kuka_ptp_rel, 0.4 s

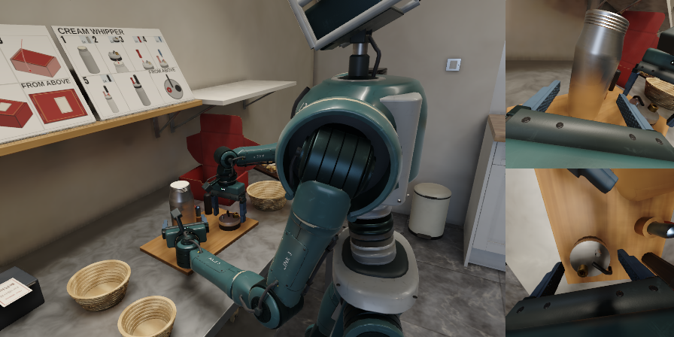R joints 35 44 -50 105 -126 95 -32, 415 -232 55, 0 0 -100, 98 -22 0, 99. L joints 15 -3 -28 72 -90 31 -87, 519 -112 82, 52 -85 -9, -85 -52 1, 105. Torso joints 478. Base. Camera 25 696 598, 29 -89 -35, -95 -30 -3

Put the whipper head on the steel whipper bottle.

R: PTP_REL {A1 -1.42, A2 -0.78, A3 -1.30, A4 -2.65, A5 -1.83, A6 -3.10, A7 -0.99}
L: PTP_REL {A1 7.07, A2 -3.86, A3 -3.56, A4 -11.02, A5 8.18, A6 -3.45, A7 -7.06}
L: GRIP(100.1)
